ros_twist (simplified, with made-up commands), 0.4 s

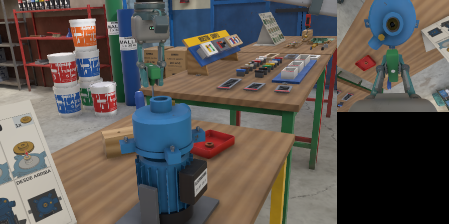R 874 114 305, 3 1 -100, 67 75 3, 20. Base. Camera 490 680 451, 50 -81 -31, -86 -51 -5

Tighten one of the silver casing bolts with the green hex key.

twist: {linear: {x: 0.003, y: -0.002, z: 0.000}, angular: {x: 0.00, y: 0.00, z: -2.22}}
gripper: {position: 0.012}
cmd_vel: {linear: {x: 0.000, y: 0.000}, angular: {z: 0.000}}
